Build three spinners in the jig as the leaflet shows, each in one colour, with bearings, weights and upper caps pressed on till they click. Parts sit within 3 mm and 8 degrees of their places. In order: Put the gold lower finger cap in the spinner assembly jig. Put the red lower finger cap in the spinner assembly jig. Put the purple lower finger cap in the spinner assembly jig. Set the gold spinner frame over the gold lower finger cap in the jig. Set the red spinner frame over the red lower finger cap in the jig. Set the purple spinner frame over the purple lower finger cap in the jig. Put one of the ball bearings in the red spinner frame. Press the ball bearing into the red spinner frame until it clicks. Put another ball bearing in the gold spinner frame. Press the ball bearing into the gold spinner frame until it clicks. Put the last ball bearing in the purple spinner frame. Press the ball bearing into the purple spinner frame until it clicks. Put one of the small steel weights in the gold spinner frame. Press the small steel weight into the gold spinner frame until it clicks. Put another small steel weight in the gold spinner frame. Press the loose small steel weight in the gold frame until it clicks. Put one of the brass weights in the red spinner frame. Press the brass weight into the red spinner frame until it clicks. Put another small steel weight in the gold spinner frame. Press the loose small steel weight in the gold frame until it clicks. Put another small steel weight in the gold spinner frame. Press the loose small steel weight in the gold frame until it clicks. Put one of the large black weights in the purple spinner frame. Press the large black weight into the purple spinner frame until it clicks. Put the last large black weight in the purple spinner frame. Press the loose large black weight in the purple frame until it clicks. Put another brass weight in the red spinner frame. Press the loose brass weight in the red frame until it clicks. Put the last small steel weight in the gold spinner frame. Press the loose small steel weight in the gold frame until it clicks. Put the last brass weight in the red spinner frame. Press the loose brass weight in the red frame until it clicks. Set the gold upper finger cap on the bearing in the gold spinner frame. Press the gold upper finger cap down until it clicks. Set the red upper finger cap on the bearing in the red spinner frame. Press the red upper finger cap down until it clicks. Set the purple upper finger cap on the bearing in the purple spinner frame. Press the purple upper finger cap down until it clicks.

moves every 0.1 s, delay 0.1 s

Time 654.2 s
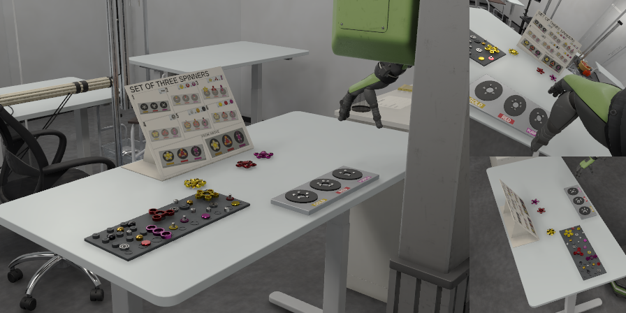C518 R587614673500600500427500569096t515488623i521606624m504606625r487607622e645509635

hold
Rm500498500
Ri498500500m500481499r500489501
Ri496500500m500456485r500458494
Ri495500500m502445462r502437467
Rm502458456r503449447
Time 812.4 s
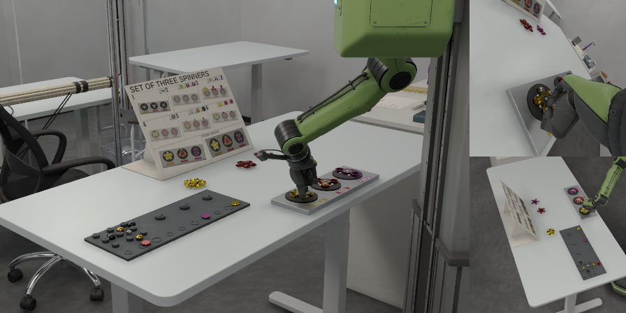C518 R548659645521598495524500597002t517533607i518557608m507545563r490543556e591567614

Rt500498500
hold
Rt500501500
Ri499502501
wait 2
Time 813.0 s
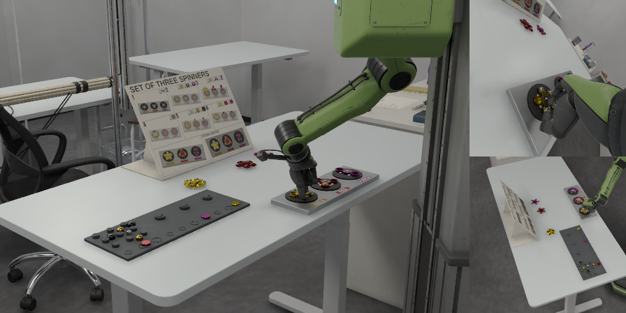C518 R548659645521598495524500597006t517531607i518560608m507545563r490543556e591567614

R501497500
R501493500501499501500t500505500i500497501m499499511r500497510
R500494499501500503500i501494500
R500497499501502505500i501494499
R500499499501503505500t500503500i501494499m500500503
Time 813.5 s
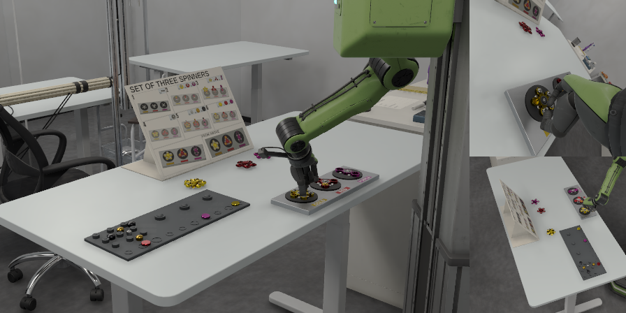C518 R548657645519598496524499597001t517535607i518558609m506543571r490540564e593566615

R500501499501503504500i500495499
R500503500i500496500
R501503500t500502500
R500505501499500500500t500504500
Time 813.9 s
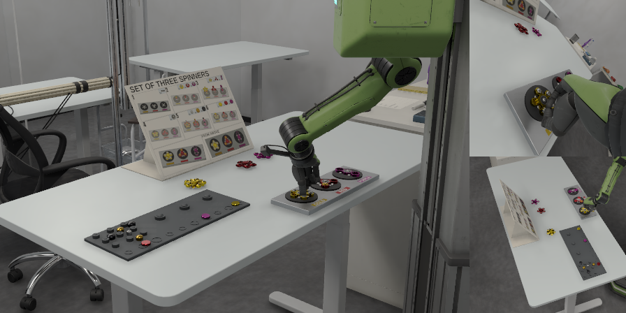C518 R548658645514599497527499596000t517538607i519552608m506543574r490540566e594565615

R501507501t500505499
R503508502t500499500
R504509503499501499500t501504497i501494497m500500499r500500498
R503508503t502510494i502489494m500500497r500500497
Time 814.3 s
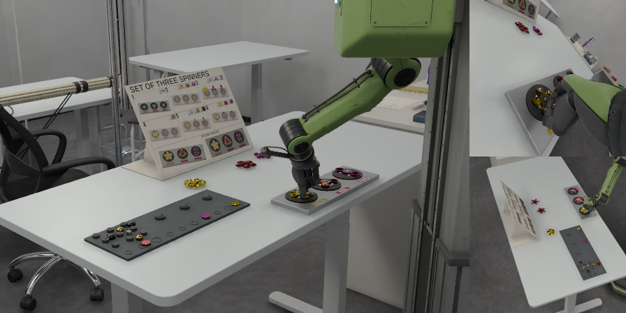C518 R548659645513599496527500596000t517540605i519552607m506543574r490540566e593566614

Rt503515493i503487493
Rm500500497r500500497
Rm500500497r500500497
Rm500500497
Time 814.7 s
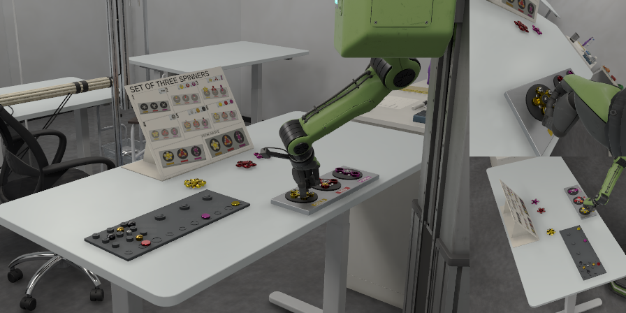C518 R548659645514599496528500596000t517540604i520550605m506543571r490540563e593566614

R502504501m500500497r500500497
R501501500500500500500t502514494
R500498500t502510496i502492496m500499500r500501500
R500495499500499500500t501502499i500500499m500499503r500500504
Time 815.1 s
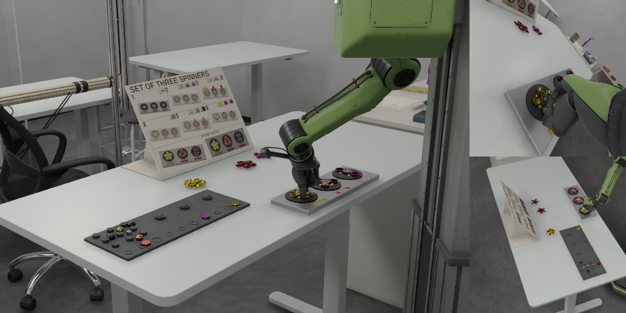C518 R548659645513599496528500596000t517540605i519551606m506543568r490540559e593566614

R500490499501499500500t501496501i499506501m500498504r500500506
R498486499501498500500i499507501m500500502r500500505
R488484494500494500500t500488502i498513501m500500502r500500503
R475483489498491501500t500489501i499511501m500501502
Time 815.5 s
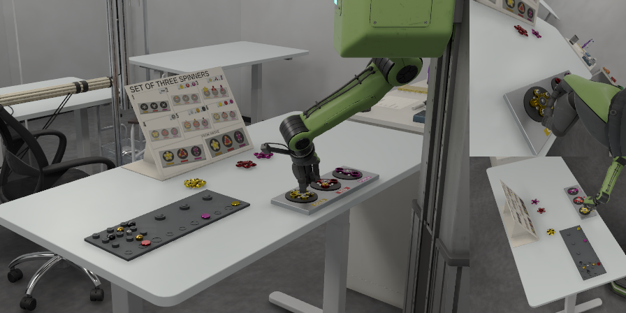C518 R548655645513599498526499597000t518538606i519555607m506542571r490540565e595564616

R461487483495488501500i499508500
R451492478493485502500m500501502
R448495476493484503500m500501502
R447496476493483504500
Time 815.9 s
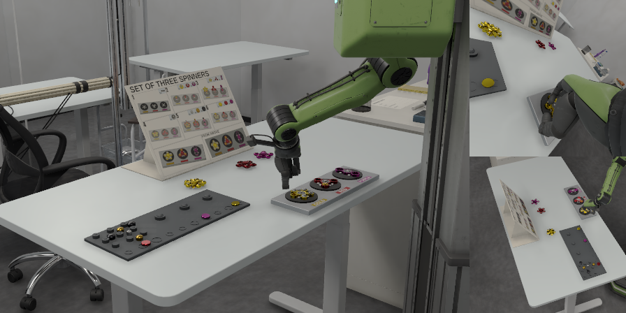C518 R532649638512599494508505600012t518528607i517566608m506543573r490540566e591566616

R447498476493482504500
R448499475494480505500
R447500476494479506500
R447501476496479506500
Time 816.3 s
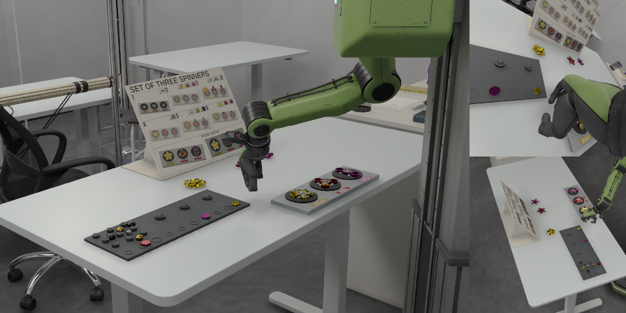C518 R509648627509599486480515597013t518527607i517567608m506543574r490540566e581574610

R447501475497479505500
R447501475497480506500
R447502475498481506500
R447503475499482506500
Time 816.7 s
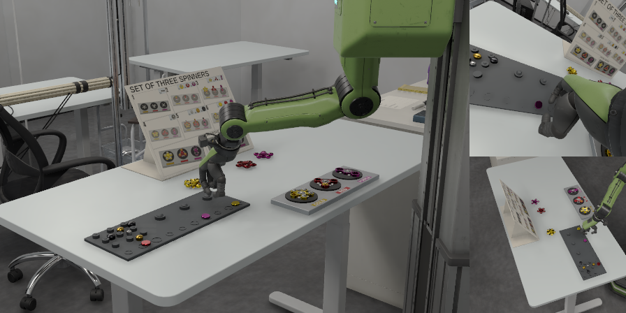C518 R485649617506598483450517585013t518527607i517567608m506543574r490540566e568580602

R447503476499483505500
R448504476500484505500
R448505476500485505500
R448507475501485506500
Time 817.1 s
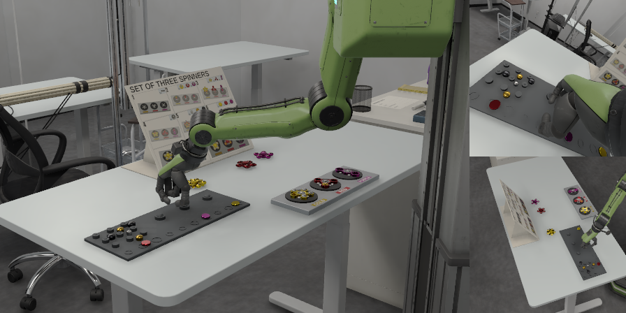C518 R461650607502599483428513569013t518527607i517567608m506543574r490540566e551584592

R448509476502484506500
R450511477503485506500
R460512481503488506500
R473513487502491505500
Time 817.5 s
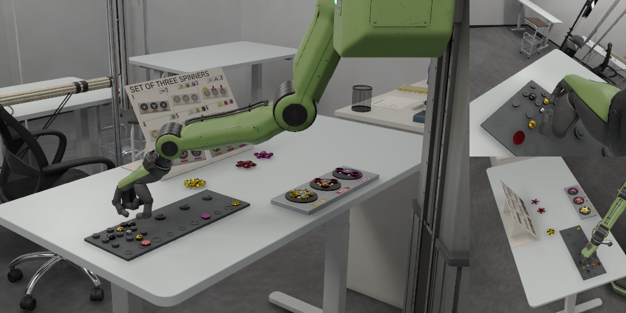C518 R438654596498599486414505550013t518527607i517567608m506543574r490540566e530581584

R486512493502495503500
R495508497
R499504500
R500501500500500500500
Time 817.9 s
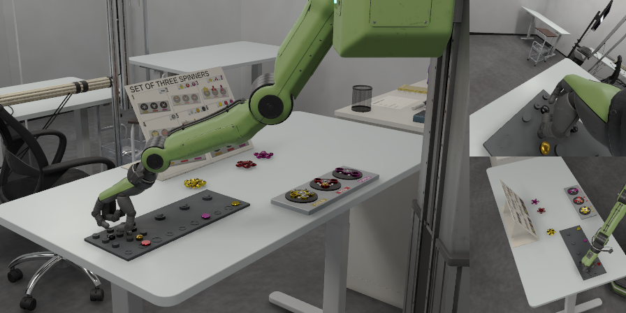C518 R430659592495599488409500542013t518527607i517567608m506543574r490540566e520577581

hold
hold
hold
R499501502
R496502502
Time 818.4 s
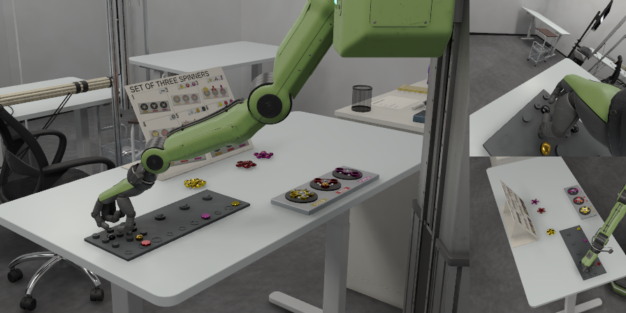C518 R430659592495599488409500542013t518527607i517567608m506543574r490540566e519577581

R495503502
R497505501
R499507501
R499507500t500505499i501496500
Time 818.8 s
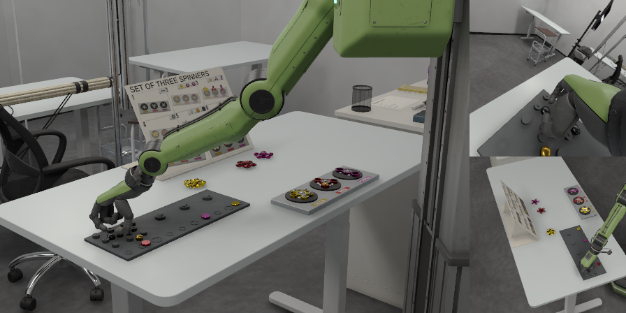C518 R429661593495599488409500542013t518527607i517567608m506543574r490540566e516575581

R500506500i501495500
R500503500t500505500
R500501500i500495500
Rt500497500i499500500
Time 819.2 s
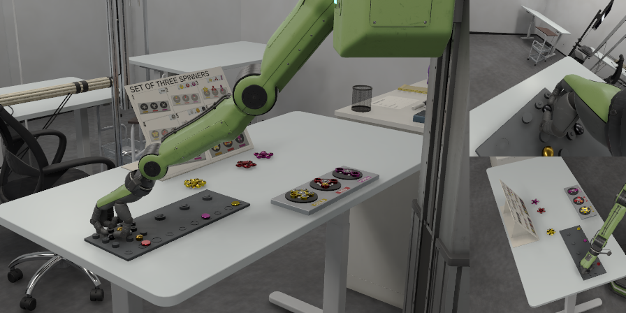C518 R429663593495599488409500542006t518531606i518562608m506543574r490540566e512572581

Rt500500499i500498499m500500498r500500499
Rt500501498i501497498m500500497r500500497
Rt500503499i501496499m500500497
R500500500t500503499m500500497r500500497
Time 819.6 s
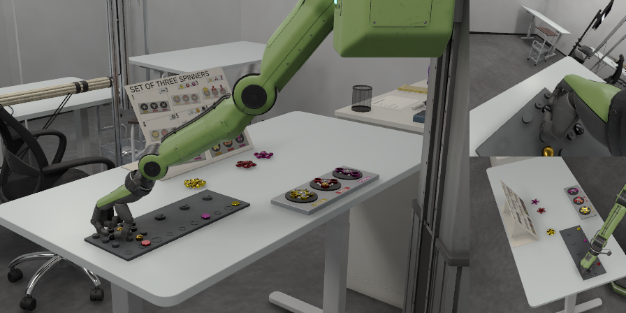C518 R429663593495599488409500542007t518531606i518561607m506544572r490540564e512572580

Rt500503499i500496499m500500497r500500497
Rm500500497
R500498500m500500497r500501498
R500495500
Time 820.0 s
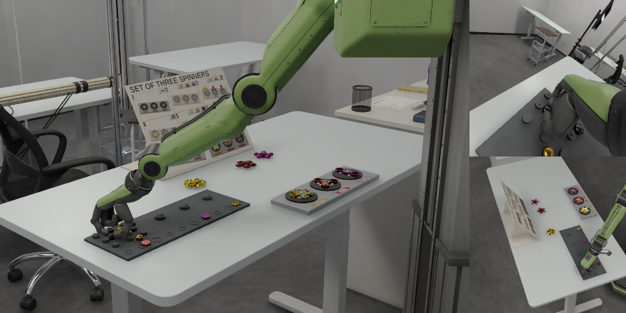C518 R429663593495599488409500542006t518531607i518561608m507544569r490540561e512572581

R500489501t500503498i501495498m500501500
R503482502500501500500t500505498i501494498
R515479509499505499500i501493497m500501500
R528479517498509498500t500506497i501492496m500500499r500501499
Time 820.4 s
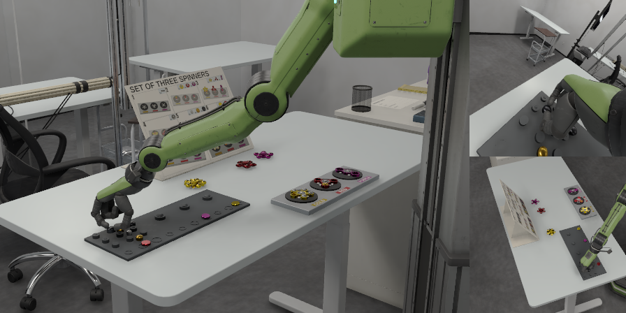C518 R430657594495599488410500544006t518531607i518561608m507544568r490541560e518576581

R540483523498512498500t501507496m500500498
R547486528498514499500
R550490530498515499500t501509496i502491495m500500498r500500498
R550492530499514499500
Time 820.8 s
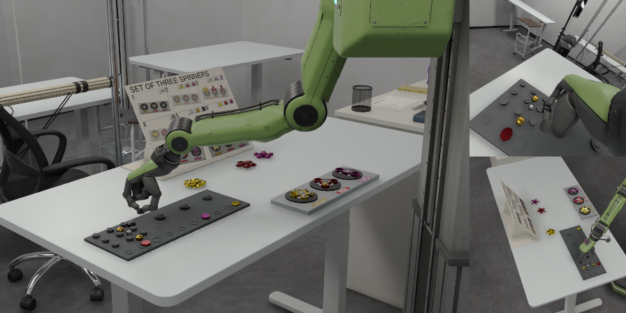C518 R448650605495599486420504560006t518531607i518561608m507544566r490542559e539583588

R550494530500513499500t500510495i502489494m500500498r500501498
R551495531500513500500
R551496531500512501500
R551497530501511500500
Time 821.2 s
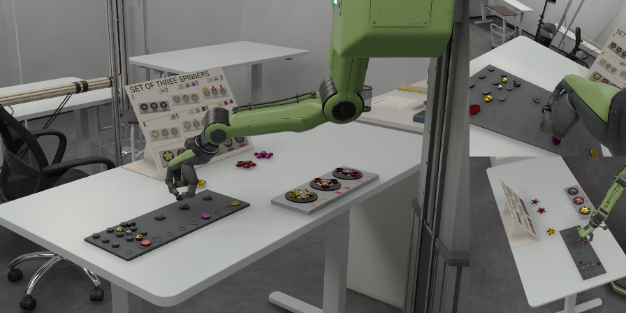C518 R470648618492599487434505575006t517531607i518561608m507544564r490543557e560582600

R550497530501510500500t501509496i502491495m500501499r500500499
R550498530500510500500t501505497i501493497
R550499530500510500500t501504498i501494498
R550499531500509500500i501494497
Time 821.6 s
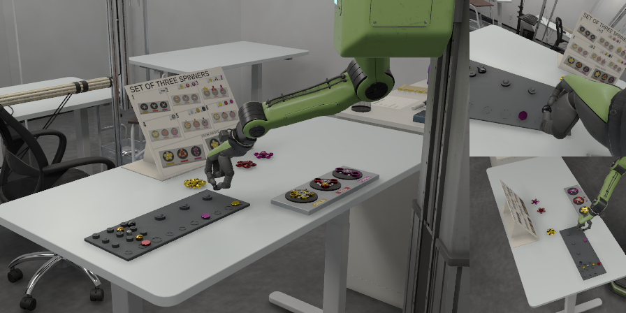C518 R493647631490599489446504584007t518531607i518561608m507545563r490543556e579572613

R550499531500510499500
R551500530499511498500
R550500530499511498500
R550500530499512498500
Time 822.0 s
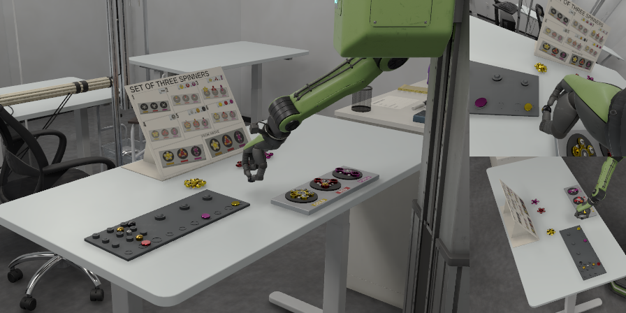C518 R515646645490599490460505591007t518531607i518561608m507545563r490543556e591557625

R550501530500513498500
R551501530500514497500
R551502530500515498500
R551503530500515498500
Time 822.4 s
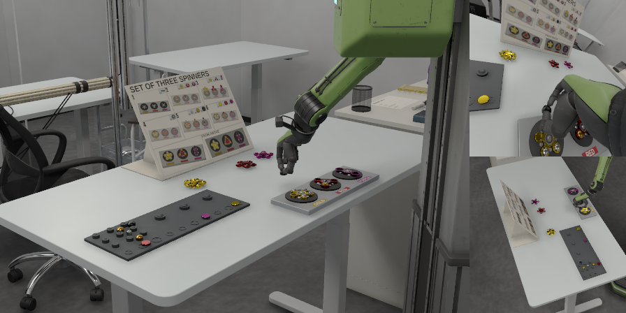C518 R538647658491599491479507598007t518531607i518561608m507545563r490543556e595543634

R551503530501515499500
R551503530501515499500
R550504530501514500500
R551505530502514500500
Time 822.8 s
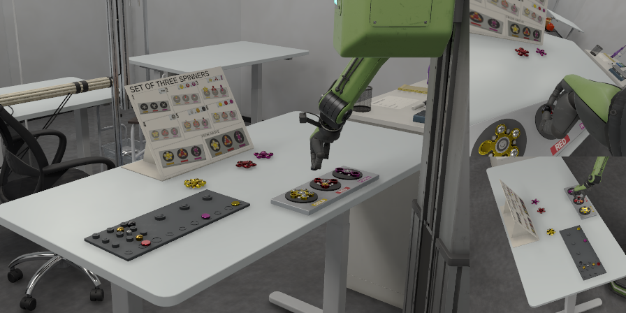C518 R560648671490599494501507600007t518531607i518561608m507545563r490543556e598536636

R551507530503515500500
R549508529503514501500
R543511525503513501500t500505497m500499501r500500501
R534512520504511501500t500506497i501493497
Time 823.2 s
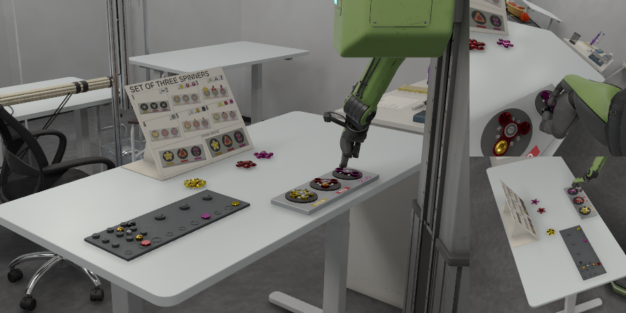C518 R582652684488599499522503597007t518531607i518561608m507545563r490543556e602538633

R521511513503508500500t500507496i502492496m500499500
R510509506502505500500t500508496i502491495m500500499r500500499
R504505502t500507497i501492496
Rt500505498i501494497
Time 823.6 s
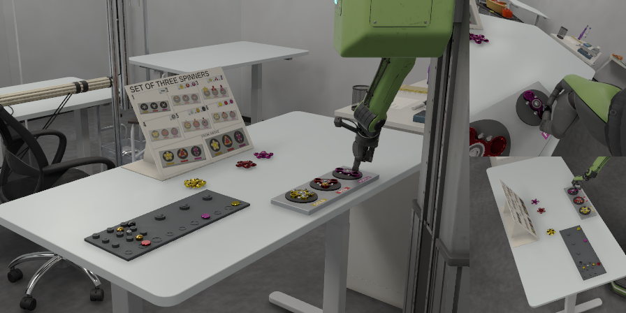C518 R590656689487599504533500594006t518531607i518561609m507544563r490543556e602546628

hold
R499500500r500500501
Rm500500501
hold
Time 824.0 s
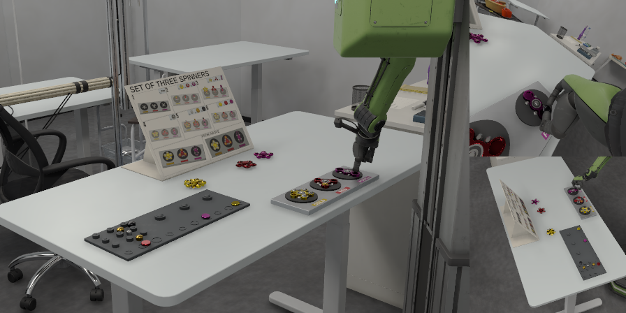C518 R590656689487599504533500595006t517531607i518561609m507545563r490543556e601547628

hold
R499501499
R499502499
R499502499
R499502500
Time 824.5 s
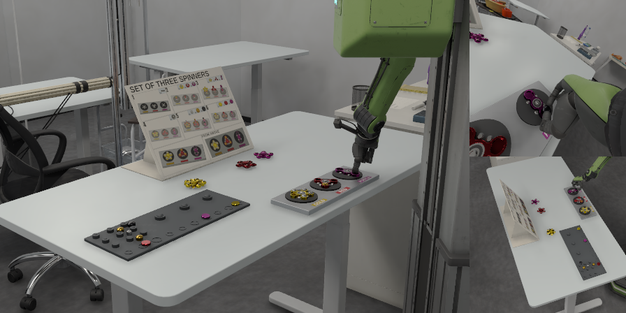C518 R590657689488599504533500595006t517531607i518561609m507545564r490543557e601547627

R499502500
hold
R500501500
R501501501
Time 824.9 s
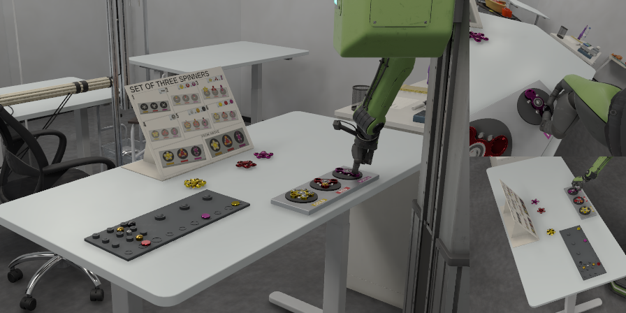C518 R590658689488599504533500594006t517531607i518561609m507545564r490543557e601548627

R501500500
R501500499
R500501499
R499501498
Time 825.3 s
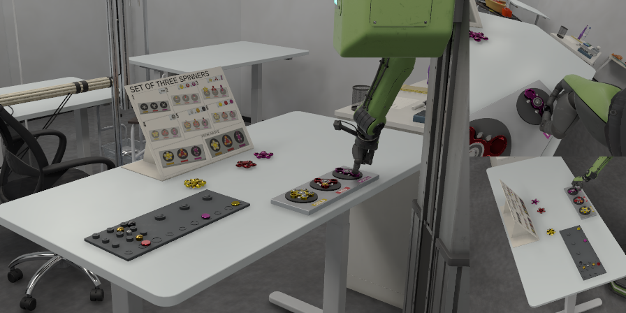C518 R590658689488599504533500595006t517531607i519561608m507545564r490543557e601549627

R499500499
R499500500
R500502501
R500503500t501504498i500496498
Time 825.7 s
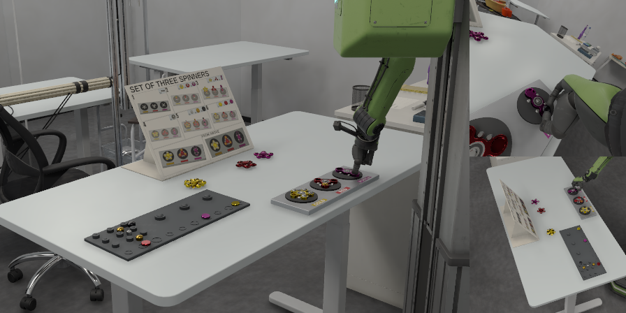C518 R590658689488599504533500594006t517531607i519561608m507545564r490543557e600549626

Rt500501499i500499499
R500501500t500499500i500501500
Rt500497500i500502500
Rt500496501i500504500
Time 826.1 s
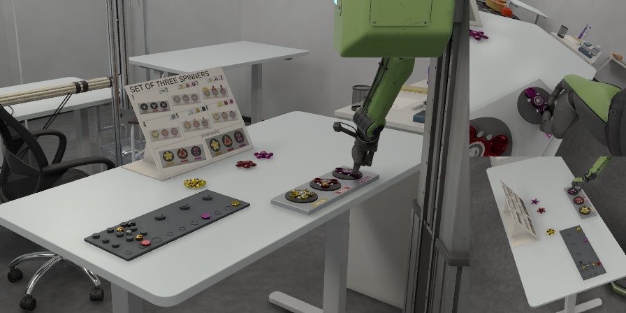C518 R590659689488599504533500595007t517531607i518561608m507545564r490543557e600550626

Rt500498500i500504500m500499502r500499502
Rm500499503
hold
hold
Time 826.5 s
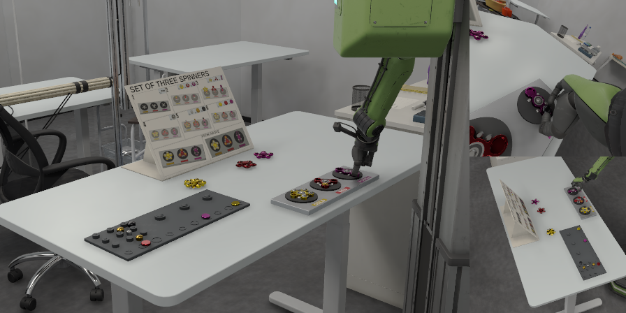C518 R590659689488599504533500594011t517528607i518565608m507544565r490542558e600550626

hold
R500496500
R500493499t500505500i500495500m500500508r500498508
R500494499
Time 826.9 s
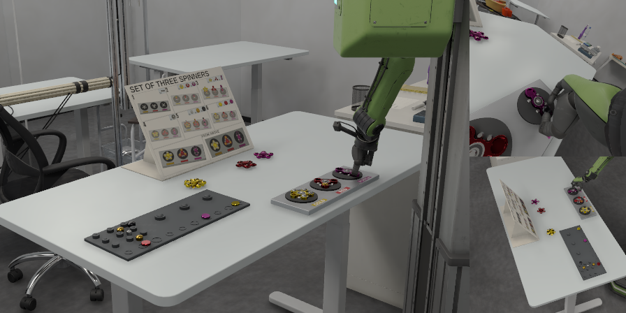C518 R590658689488599504533500595011t517528607i518565608m507544567r490542559e600550626

R500496500i500495500r500499506
Rt500502499i500495499
R500500500i500495500
R499502500t500502500i500495500
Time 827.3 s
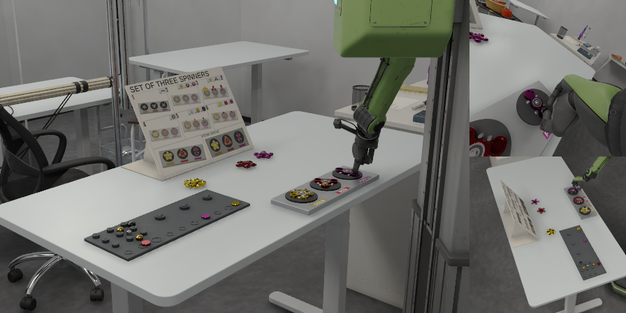C518 R590657689488599504533500595002t517534607i518559608m507543574r490540566e601547627

Rt500503500i500495500
R500502499t500503500i501495500
R500503499t500503500
R499505500t500503500
